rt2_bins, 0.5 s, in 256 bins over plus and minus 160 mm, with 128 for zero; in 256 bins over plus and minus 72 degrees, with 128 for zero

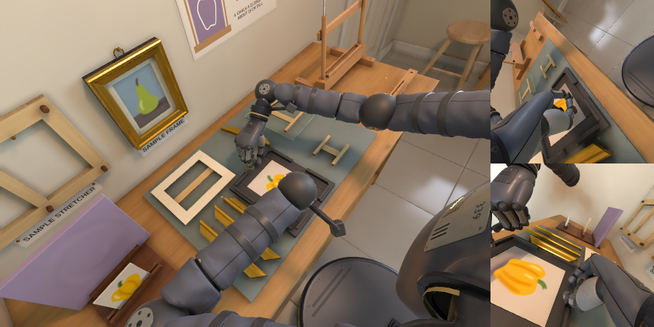R 563 10 56, -26 20 -95, -8 97 23, 9, tips 15 30 124, 16 64 125, 6 44 75, -10 40 66, -21 39 59. L 374 59 68, 23 28 -93, -12 96 26, 0, tips 33 -78 95, 28 -110 122, 6 -40 64, -10 -37 59, -22 -38 55. Base. Camera 197 297 691, 49 -34 -80, -68 -73 -11

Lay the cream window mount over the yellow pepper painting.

0 177 135 130 121 128 82 234 129 128 128 129 128 128 128 128 128 128 128 128 128 128 128 195 198 141 152 128 88 255 128 128 128 128 128 128 128 128 128 128 128 128 128 128 128 128 128 128
